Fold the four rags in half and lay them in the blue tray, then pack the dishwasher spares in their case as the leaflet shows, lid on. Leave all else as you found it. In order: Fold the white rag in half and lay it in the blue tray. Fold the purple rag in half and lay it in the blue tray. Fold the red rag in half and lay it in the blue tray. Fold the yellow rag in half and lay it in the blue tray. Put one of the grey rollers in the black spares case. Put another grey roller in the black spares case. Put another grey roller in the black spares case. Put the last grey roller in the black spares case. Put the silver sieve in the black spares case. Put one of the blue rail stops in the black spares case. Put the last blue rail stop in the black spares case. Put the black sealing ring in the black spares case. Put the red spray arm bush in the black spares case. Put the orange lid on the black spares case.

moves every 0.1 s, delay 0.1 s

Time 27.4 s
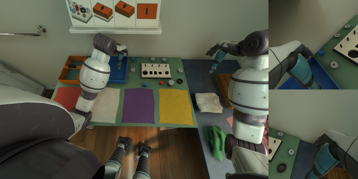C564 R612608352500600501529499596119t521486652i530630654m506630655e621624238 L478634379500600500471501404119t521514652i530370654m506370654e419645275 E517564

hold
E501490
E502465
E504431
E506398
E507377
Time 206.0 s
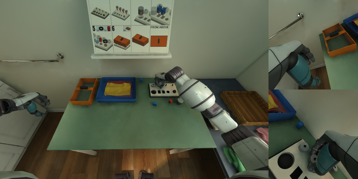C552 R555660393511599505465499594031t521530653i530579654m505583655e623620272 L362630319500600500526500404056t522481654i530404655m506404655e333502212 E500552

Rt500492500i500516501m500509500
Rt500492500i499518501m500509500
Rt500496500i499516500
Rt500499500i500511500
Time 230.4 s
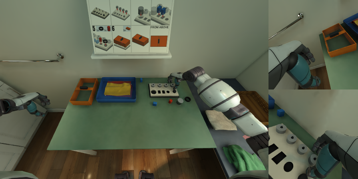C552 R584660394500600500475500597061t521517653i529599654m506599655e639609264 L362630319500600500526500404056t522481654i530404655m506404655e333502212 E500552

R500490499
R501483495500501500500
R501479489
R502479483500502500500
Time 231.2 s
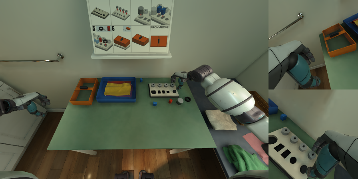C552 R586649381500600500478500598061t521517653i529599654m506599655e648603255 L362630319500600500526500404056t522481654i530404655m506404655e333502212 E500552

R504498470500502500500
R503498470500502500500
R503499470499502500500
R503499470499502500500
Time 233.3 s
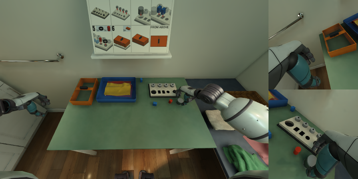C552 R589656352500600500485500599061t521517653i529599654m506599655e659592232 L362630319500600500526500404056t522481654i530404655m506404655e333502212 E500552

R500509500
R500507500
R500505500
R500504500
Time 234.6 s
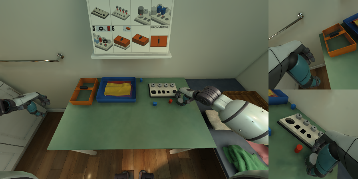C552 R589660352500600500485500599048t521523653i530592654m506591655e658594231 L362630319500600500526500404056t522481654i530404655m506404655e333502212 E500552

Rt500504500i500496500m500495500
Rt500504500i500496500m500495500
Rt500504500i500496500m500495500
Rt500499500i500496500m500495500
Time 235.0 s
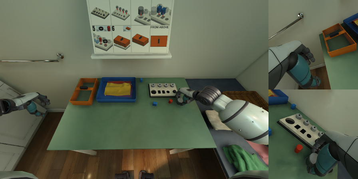C552 R589660352500600500485500599039t522527653i530587654m506585655e658594231 L362630319500600500526500404056t522481654i530404655m506404655e333502212 E500552

Ri500496500m500500499
Ri500496500m500501499
Ri500496500
Ri500496500
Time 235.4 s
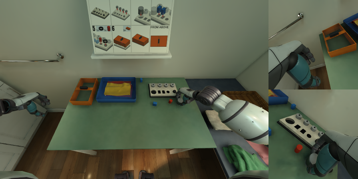C552 R589660352500600500485500599039t521525653i530582655m506585654e658594231 L362630319500600500526500404056t522481654i530404655m506404655e333502212 E500552

Rt500505500i500499500m500499500
Rt500509499i500498499m500498500
hold
Ri500497499
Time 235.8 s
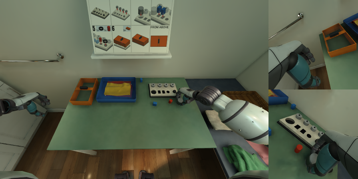C552 R589660352500600500485500599036t521527653i530582654m506585654e658594231 L362630319500600500526500404056t522481654i530404655m506404655e333502212 E500552

Rt501507499i500495499m500497499
Rt501508499i500494499
hold
Rt501510498i499493498m500495499
hold
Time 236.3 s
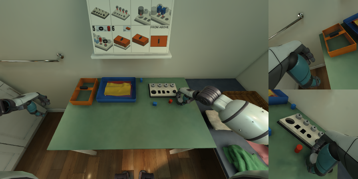C552 R589660352500600500485500599035t521528653i530582654m505584654e658594231 L362630319500600500526500404056t522481654i530404655m506404655e333502212 E500552

R500498500
R499494500
R498488501
R496483502
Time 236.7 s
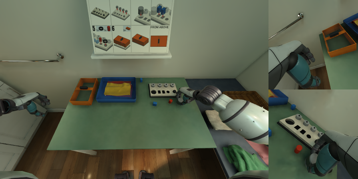C552 R589657352500600500485500599034t521527653i530581654m505584654e659593232 L362630319500600500526500404056t522481654i530404655m506404655e333502212 E500552

R491480504500499500500
R485479506500498500500
R479481509500497500500
R475484512500497500500
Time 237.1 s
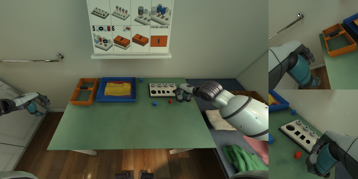C552 R583649355501600500483500599034t521527653i530581654m505584654e657595236 L362630319500600500526500404056t522481654i530404655m506404655e333502212 E500552

R472489513500497500500
R471492513500496500500
R471495513500496500500
R471497513500496501500
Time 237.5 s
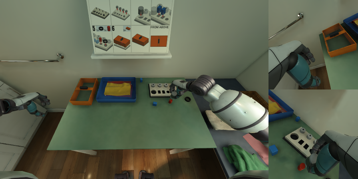C552 R572645360501600500478500598034t521527653i530581654m505584654e651603245 L362630319500600500526500404056t522481654i530404655m506404655e333502212 E500552

R471499513500497501500
R471500513500497500500
R470499513500496500500
R470500513500496500500
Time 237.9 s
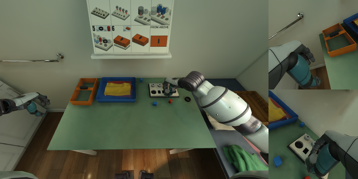C552 R560645365500600500473500596034t521527653i530581654m505584654e642610255 L362630319500600500526500404056t522481654i530404655m506404655e333502212 E500552

R471500514501497500500
R472502514500497500500
R473503514500496500500
R476504514e483507519
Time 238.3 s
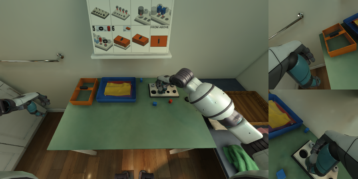C552 R548646371500600500468501595034t521528653i530581654m505584654e633615264 L362630319500600500526500404056t522481654i530404655m506404655e333502212 E500552

R480507512501498500500
R486509511501498500500t500511498
R489511508
R494511506500499501500
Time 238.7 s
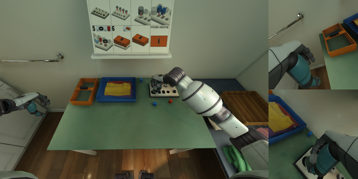C552 R541649376501600500466500594034t521528653i530581654m505584654e628618269 L362631319500600500526500404056t522481654i530404655m506404655e333502212 E500552

R496511503
R499509501
R499505500
R500502500
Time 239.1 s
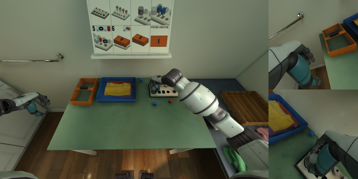C552 R540653376500600500465500594034t521528653i530581654m505584654e627619269 L362630319500600500526500404056t522481654i530404655m506404655e333502212 E500552

hold
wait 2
R500500501
R500501502
R500502501
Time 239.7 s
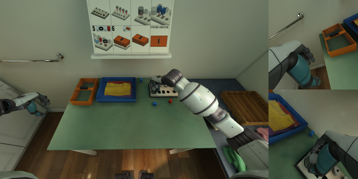C552 R540653377500600500465500594034t521528653i530581654m505584654e626619269 L362630319500600500526500404056t522481654i530404655m506404655e333502212 E500552

R500504500
R500505500
R500505500
hold
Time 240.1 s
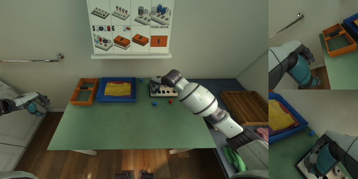C552 R540655377500600500465500594034t521528653i530581654m505584654e626620268 L362630319500600500526500404056t522481654i530404655m506404655e333502212 E500552

hold
hold
R500502500
R500504500
R500506500
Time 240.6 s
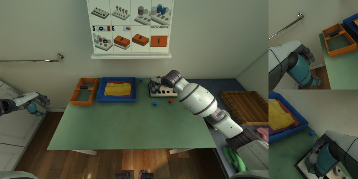C552 R540656377500600500465500594034t521528653i530581654m505584654e626620268 L362630319500600500526500404056t522481654i530404655m506404655e333502212 E500552

R500506500
R500505500
R499503500
Ri500494499
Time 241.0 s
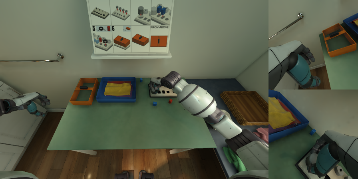C552 R540658377500600500465500594034t521528653i530581654m505584654e626620268 L362630319500600500526500404056t522481654i530404655m506404655e333502212 E500552

R500502500t500513498i500493499m501495498
Rt501514497i500492498
Rt501515497
Rt501511498i500494499m500496499
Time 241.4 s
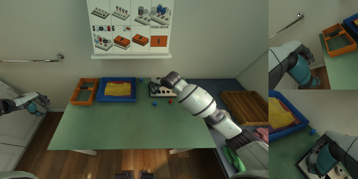C552 R540658377500600500465500594034t521528653i530580654m506583654e626620267 L362631319500600500526500404056t522481654i530404655m506404655e333502212 E500552

R500501500t500504500i500498500m500499500
Rt500499500i500501500m500501500
R500501500
Rt500499500i500501500m500501500
Ri500501500m500501500
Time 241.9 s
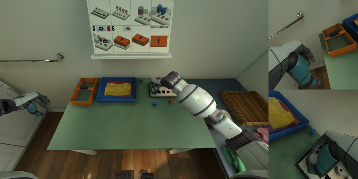C552 R540658377500600500465500594037t521525653i530582654m506585654e626621267 L362631319500600500526500404056t522481654i530404655m506404655e333502212 E500552

Rt500497500i500503500m500503500
Rt500494500i500509500m500508500
Rt500492500i500513500m500510500
Rt500496500
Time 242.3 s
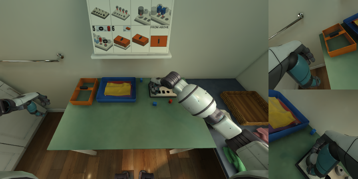C552 R540658377500600500465500594051t521520653i530591655m506592654e626621267 L362630319500600500526500404056t522481654i530404655m506404655e333502212 E500552

Rt500499500m500504500
Rt501501500m500504501
hold
hold
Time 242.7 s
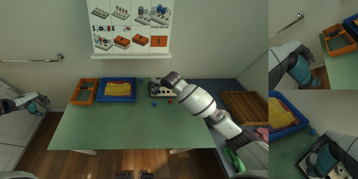C552 R540658377500600500465500594056t521519653i530596654m506595654e626621267 L362630319500600500526500404056t522481654i530404655m506404655e333502212 E500552

Rm500504501
R500500501
hold
hold
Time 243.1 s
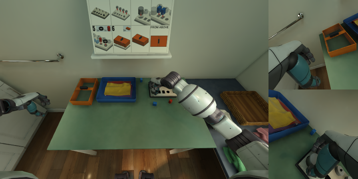C552 R540658377500600500465500594056t522519653i530596654m506596655e626620268 L362630319500600500526500404056t522481654i530404655m506404655e333502212 E500552

R500499500m499504500
R501497500
R501494501
R500490501500499499500m499501500
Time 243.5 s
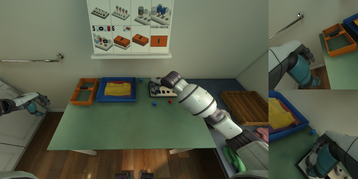C552 R540657377500600500465500594057t522519653i530596654m506598654e626620268 L362630319500600500526500404056t522481654i530404655m506404655e333502212 E500552

R499486501500498499500
R498485501501497499500m500499500
R497486502501495499500m501498500
R495488503502492499500m501497500
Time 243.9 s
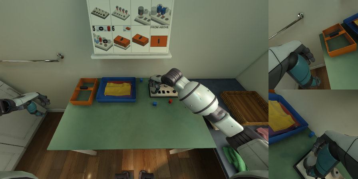C552 R539651377501600501461499592057t522519653i530596654m505598654e627618270 L362630319500600500526500404056t522481654i530404655m506404655e333502212 E500552

R495491503502490499500
R497496502501493499500m500499500
R499498501
hold
